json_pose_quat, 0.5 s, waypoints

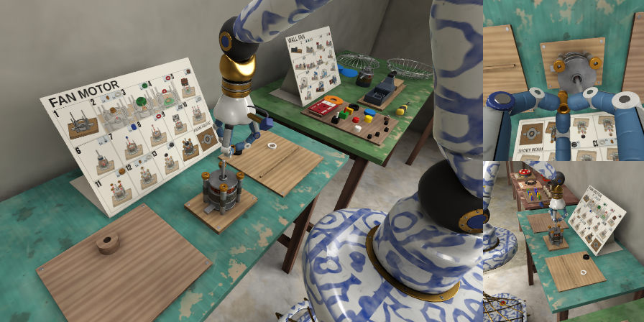R 462 113 164, 0 -1 -100, 42 91 0, 11, tips 0 -13 131, 12 7 131, -12 6 132. Base. Camera 65 449 542, 58 -54 -62, -63 -77 8
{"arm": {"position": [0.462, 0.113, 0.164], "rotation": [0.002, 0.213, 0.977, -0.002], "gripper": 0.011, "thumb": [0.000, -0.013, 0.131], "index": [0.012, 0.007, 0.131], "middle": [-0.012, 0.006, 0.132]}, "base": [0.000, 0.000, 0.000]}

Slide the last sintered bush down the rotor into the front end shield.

{"arm": {"position": [0.460, 0.138, 0.161], "rotation": [0.003, 0.173, 0.985, 0.000], "gripper": 0.000, "thumb": [0.000, -0.010, 0.130], "index": [0.008, 0.003, 0.128], "middle": [-0.006, 0.004, 0.128]}}
